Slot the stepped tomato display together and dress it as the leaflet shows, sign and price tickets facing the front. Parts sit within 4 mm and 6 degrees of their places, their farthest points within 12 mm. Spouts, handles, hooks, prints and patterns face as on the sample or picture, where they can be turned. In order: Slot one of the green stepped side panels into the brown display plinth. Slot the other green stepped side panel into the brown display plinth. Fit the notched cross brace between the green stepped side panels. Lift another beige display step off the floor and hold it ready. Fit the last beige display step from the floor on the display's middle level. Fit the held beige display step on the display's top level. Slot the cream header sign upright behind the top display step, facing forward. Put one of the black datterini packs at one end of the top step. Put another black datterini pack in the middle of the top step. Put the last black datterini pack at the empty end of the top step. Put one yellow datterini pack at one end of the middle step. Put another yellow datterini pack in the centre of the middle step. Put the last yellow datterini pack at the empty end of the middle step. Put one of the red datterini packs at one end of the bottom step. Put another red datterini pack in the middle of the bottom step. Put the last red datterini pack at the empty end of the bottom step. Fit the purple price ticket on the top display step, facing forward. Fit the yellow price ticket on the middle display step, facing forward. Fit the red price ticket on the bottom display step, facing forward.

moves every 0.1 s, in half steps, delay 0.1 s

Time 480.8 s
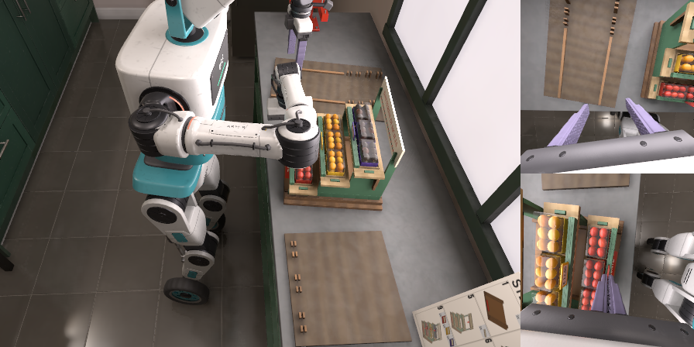C552 R536721449514599496401514505003e527639379 L540698527500600501521500402086e492646583

R501506502490500501500
R500506500494500500500
R500506500
R501506502
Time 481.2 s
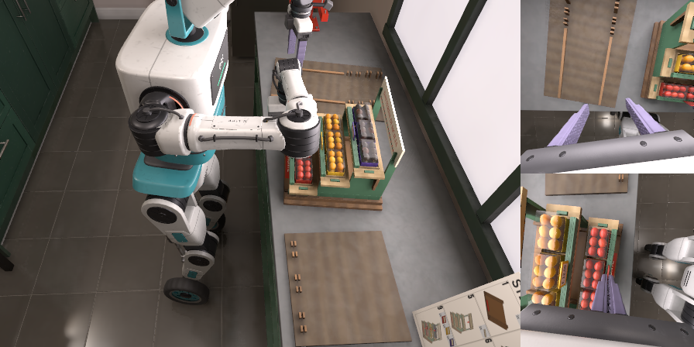C552 R536722449513598489401514504003e528640383 L540698528500600501521500402086e492646583

R501504502502500499500
R501502502506500500500
R500504500512500499500e497498474
R499506498515498500500
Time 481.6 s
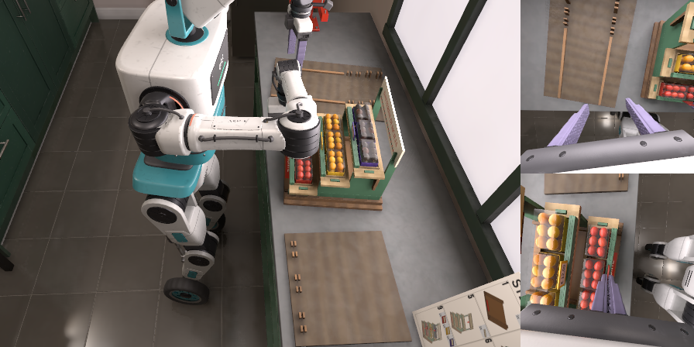C552 R536723450513599492401514505003e527640381 L540699528500600500521500402086e492646583

R501508496511498503500
R501510498508500508500
R501510498504500507500
R502508499500500506500
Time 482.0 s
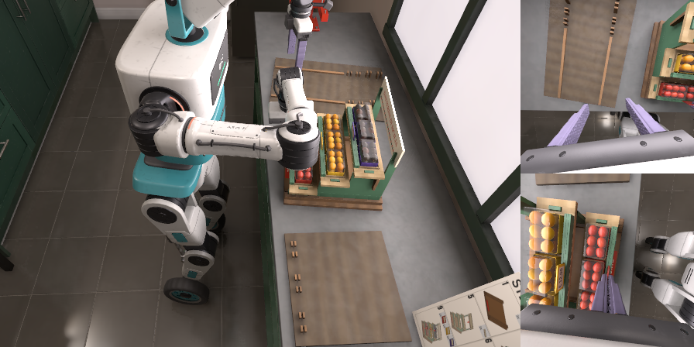C552 R537725449510599500401510505003e527642375 L540699528500600500521500402086e492646583

R500504500499500504500
hold
hold
R500502500500500500506
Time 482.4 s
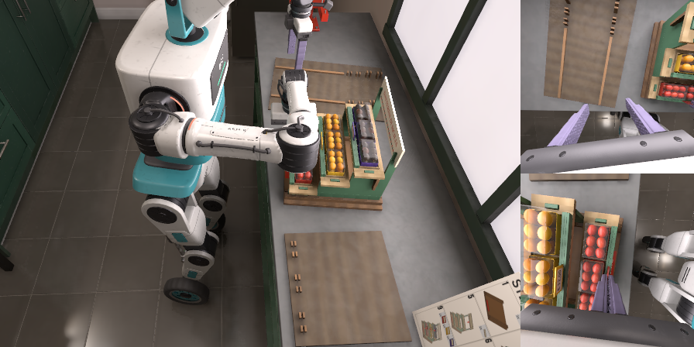C552 R537726449508600500400508505003e527643376 L540699528500600500521500402086e492646583

hold
hold
hold
hold
